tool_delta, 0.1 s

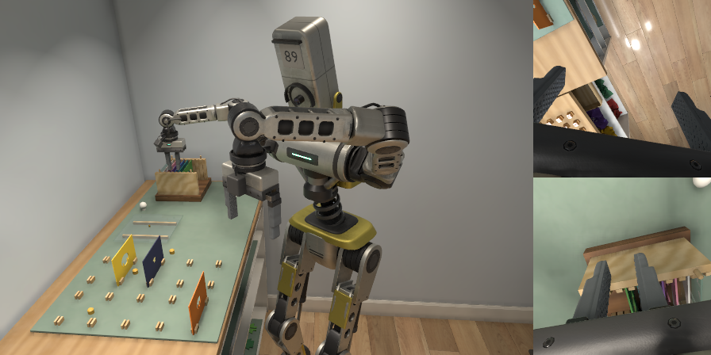R -416 670 1628, 0 100 0, -99 0 12, 26. L -47 429 737, 0 100 0, 72 0 -70, 110. Base. Camera 860, -2 41 91, 100 4 0

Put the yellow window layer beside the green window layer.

R554503505500501500500 L500500500 B500500500
